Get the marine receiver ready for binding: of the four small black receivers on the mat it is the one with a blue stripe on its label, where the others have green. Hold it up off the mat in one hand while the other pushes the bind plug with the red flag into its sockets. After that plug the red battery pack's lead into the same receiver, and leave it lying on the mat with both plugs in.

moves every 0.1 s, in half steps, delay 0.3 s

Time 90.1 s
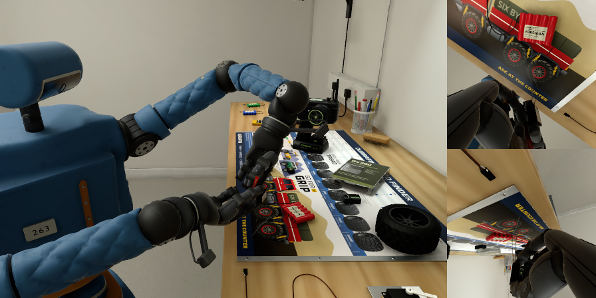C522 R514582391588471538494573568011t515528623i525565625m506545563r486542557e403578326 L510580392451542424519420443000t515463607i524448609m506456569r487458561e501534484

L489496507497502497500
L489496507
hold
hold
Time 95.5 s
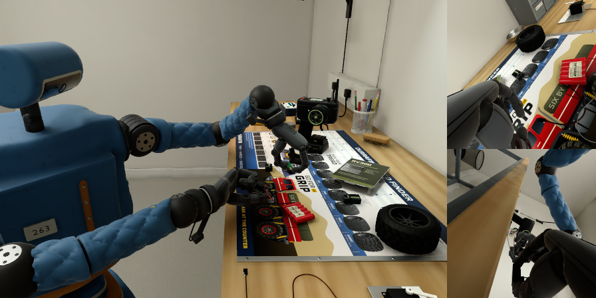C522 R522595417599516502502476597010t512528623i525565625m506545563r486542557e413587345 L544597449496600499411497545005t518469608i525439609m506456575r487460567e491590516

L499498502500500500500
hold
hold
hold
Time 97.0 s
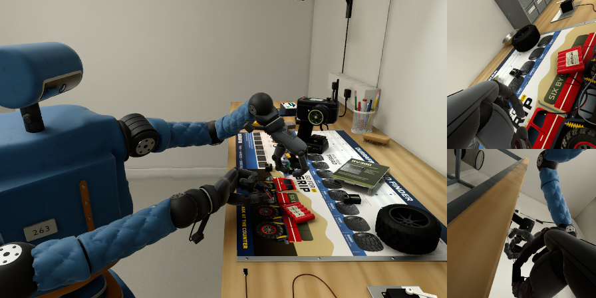C522 R522595417599516502502476597010t512528623i525565625m506545563r486542557e414587345 L545601451501600500414500550005t518469608i525439609m506456575r487460567e486589521

Le497478508
Le497476508
Le497476508
hold
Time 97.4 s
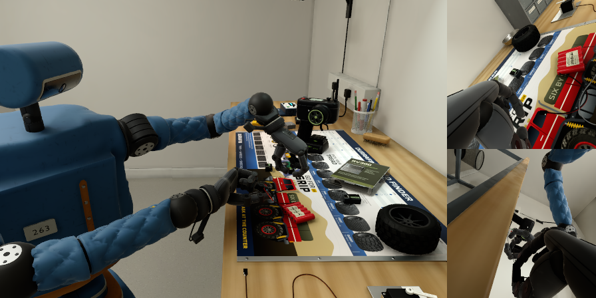C522 R522595417599516502502476597010t512528623i525565625m506545563r486542557e413587345 L545601451500600500414500550005t518469608i525439609m506456575r487460567e485584524

L497496501e501480503
Le498478506
Le498478506
Re500504504 Le499478504
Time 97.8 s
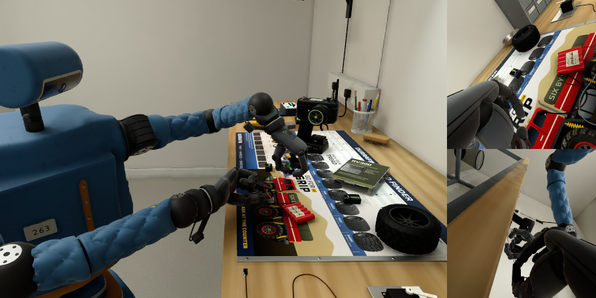C522 R522595417599516502502476597010t512528623i525565625m506545563r486542557e413587345 L545601451500600500414500550005t518469608i525439609m506456575r487460567e484580525

hold
hold
hold
hold
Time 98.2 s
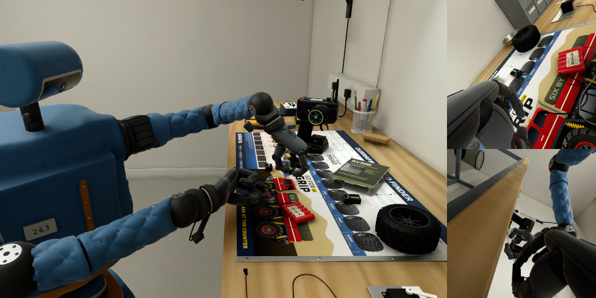C522 R522595417599515502502476597010t512528623i525565625m506545563r486542557e413587345 L545601451500600500414500550005t518469608i525439609m506456575r487460567e483575527

hold
L493498489501514498500
L489500477501530498500
Re499504502 L489500472500536500500e515508488
L489502472500534500500e517508483
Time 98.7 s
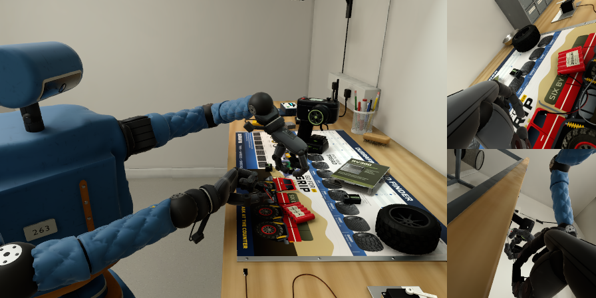C522 R522595417599516502502476597010t512528623i525565625m506545563r486542557e413587345 L545601451500600500414500550005t518469608i525439609m506456575r487460567e483575527

L489504477500530500500e514506486
L491508479500526500500e510506489
L492508482500524500500
L491510484500522500500
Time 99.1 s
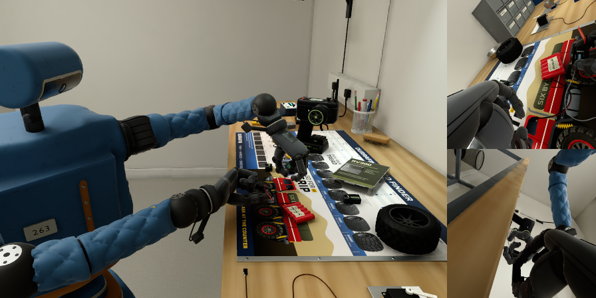C522 R522595417599516502502476597010t512528623i525565625m506545563r486542557e413587345 L544602446501600500428500569005t518469608i525439609m506456575r487460567e485576525

L493514489500514500500
L497516497
L497514501
L497510501
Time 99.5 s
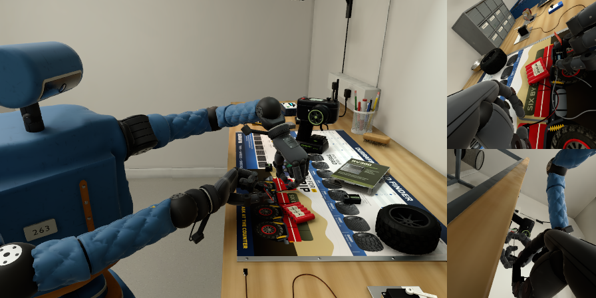C522 R522595417599516502502476597010t512528623i525565625m506545563r486542557e413587345 L542604442501600501442500582005t518469608i525439609m506456575r487460567e487577523

hold
hold
hold
L500498500
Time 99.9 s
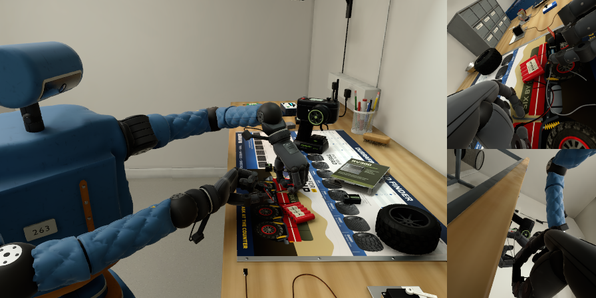C522 R522595417599516502502476597010t512528623i525565625m506545563r486542557e413587345 L542608441501600500444500583005t518469608i525439609m506456575r487460567e486578524

hold
L497498501
Lt499500500
hold
Lt500498500i500502500
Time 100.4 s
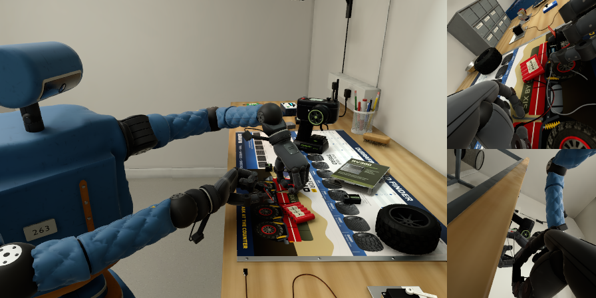C522 R522595417599516502502476597010t512528623i525565625m506545563r486542557e413587345 L542608441501600500444500583005t518469607i525439609m506456575r487460567e486577524

Lt500496500i500505500
hold
Lt500497500i500505500
Lt500497500i500505500
Li500505500
Lt500497500i500505500
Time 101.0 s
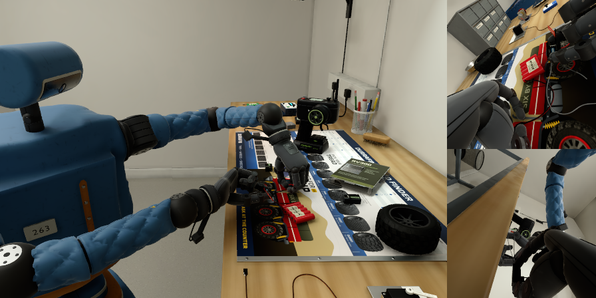C522 R522595417599516502502476597010t512528623i525565625m506545563r486542557e413587345 L542608441501600500444500583000t517465607i525443609m506456575r487460567e486578524

Lt500500499i500501499
Lt501497498i500503497m500500497r500500497
Lt501496497i500504496
Lm500500497r500500497
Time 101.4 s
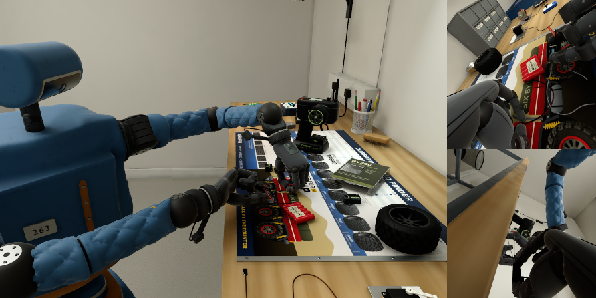C522 R522595417599516502502476597010t512528623i525565625m506545563r486542557e413587345 L542608441501600500444500583000t517464608i525446610m506456575r487460567e486578524

Lt501495498i500505498m500500497r500500497
Lm500500497r500500497
Lm500500497r500500497
hold
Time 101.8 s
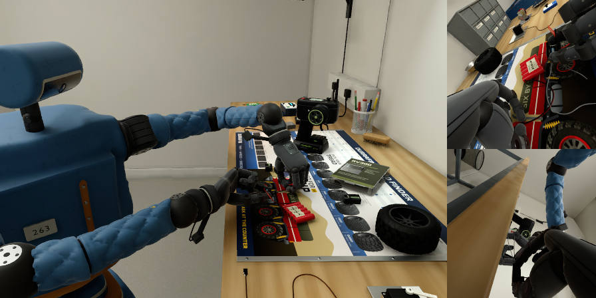C522 R522595417599516502502476597010t512528623i525565625m506545563r486542557e413587345 L542608441501600500444500583000t517464607i525446608m506456572r487459564e486578524

Lt501494497i500506496m500500497r500500497
L498490499t501492497i499507496m500500497
L498482499m500500497r500499498
L496478500m500500497r500499498
L496478500m500499498
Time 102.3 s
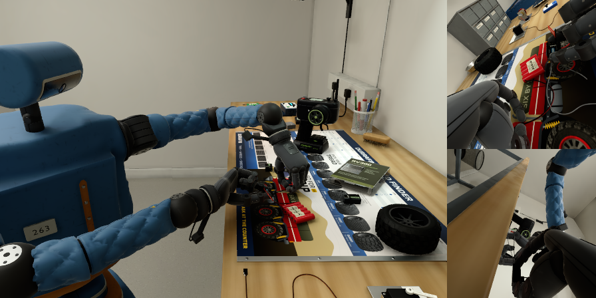C522 R522595417599516502502476597010t512528623i525565625m506545563r486542557e413587345 L542608441501600500444500583000t517464607i525446609m506456568r487459560e486578524

L498476499
L498474499i499508495r500499499
hold
L496492500
